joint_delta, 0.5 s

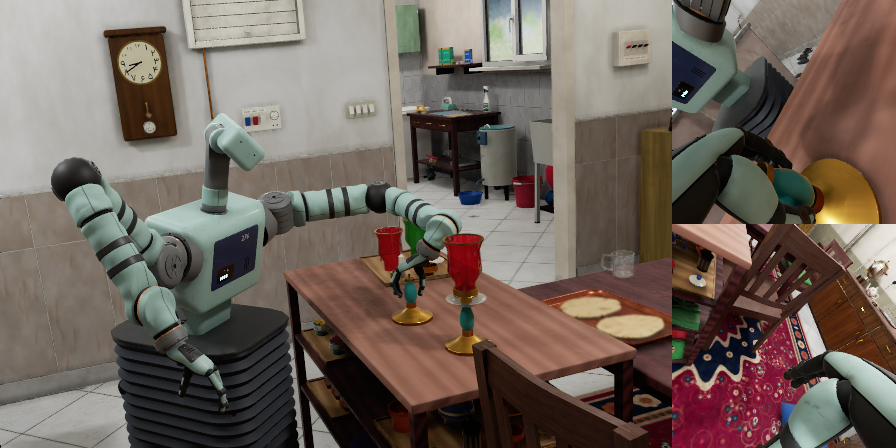R joints 20 145 -51 135 42 1 84, 353 -436 84, -9 1 -100, 100 1 -9, 81, tips 13 -10 103, 18 89 104, 3 90 105. L joints 91 63 -79 80 -99 126 13, 495 251 73, -1 0 -100, 94 35 -1, 39, tips 13 -14 104, 17 -65 105, 4 -65 105. Torso joints 158. Base. Camera 1194 -1357 683, -48 85 -23, 88 47 -9

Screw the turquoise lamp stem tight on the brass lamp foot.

R499500501500500499500500 L499501502502502497503499t500498500i500502500m500502500 B500500500
